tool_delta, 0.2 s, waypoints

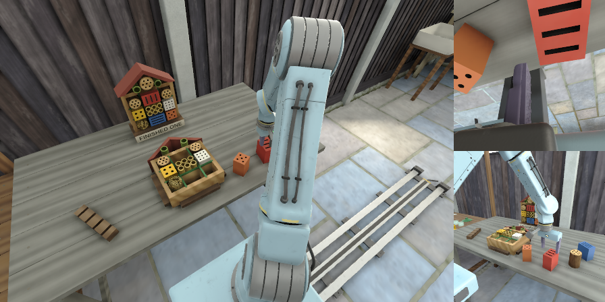R 140 600 592, 0 100 0, 93 0 38, 65. Base. Camera 715, 0 74 67, 100 0 0

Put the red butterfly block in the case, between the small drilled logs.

R501502502500501501500 B500500500
